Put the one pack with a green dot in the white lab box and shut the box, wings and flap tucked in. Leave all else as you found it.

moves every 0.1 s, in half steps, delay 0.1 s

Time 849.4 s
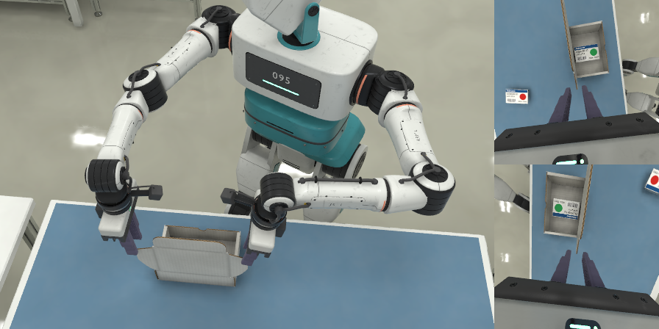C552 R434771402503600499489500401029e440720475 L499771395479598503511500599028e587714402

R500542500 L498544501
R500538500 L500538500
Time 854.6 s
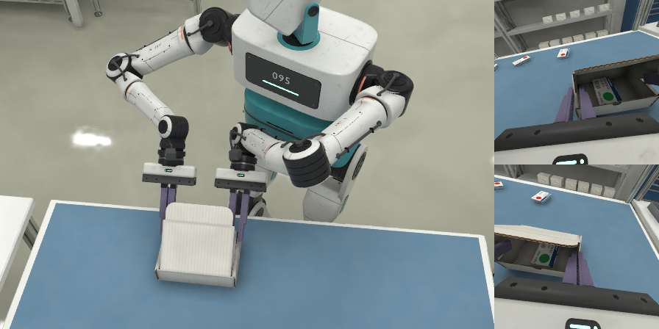C552 R447795423492563423400497508002e411763537 L491795418490549413401503513014e530721423

hold
L500494507507500500500
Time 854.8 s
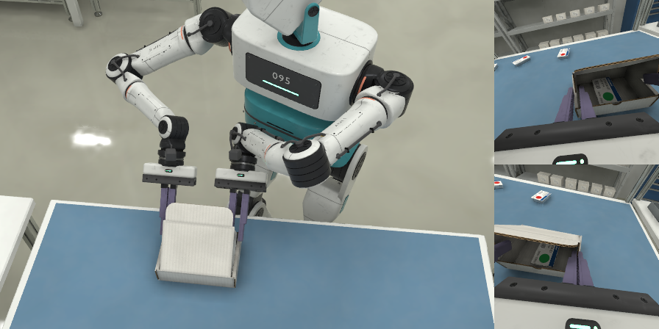C552 R447795423492563423400497508002e411763536 L491795418490549413401503513014e530721423

L502488513517498500500
L503480520526498498500e525460484
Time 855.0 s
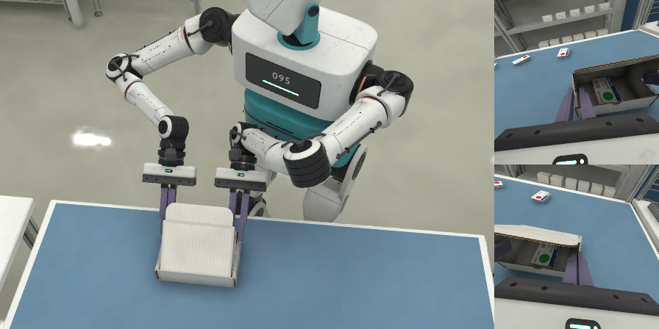C552 R447795423492563423400497508002e411763536 L491795419490551414401502513014e530721422

L503474528532498499500e529442486
L498464538534498500500e530428493
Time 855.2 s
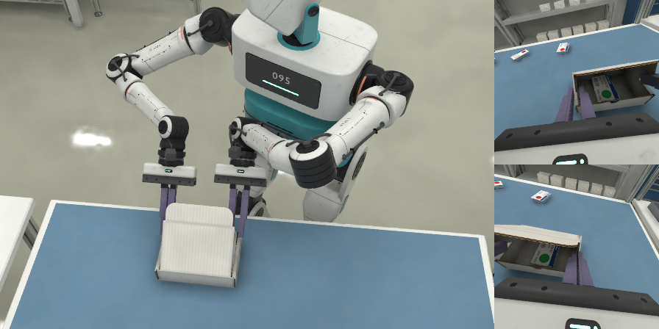C552 R447795423492563423400497508002e411763536 L491793421491559420401502512014e533717420

L494456546536500498514e532438494
L485442551535500497500e530456493
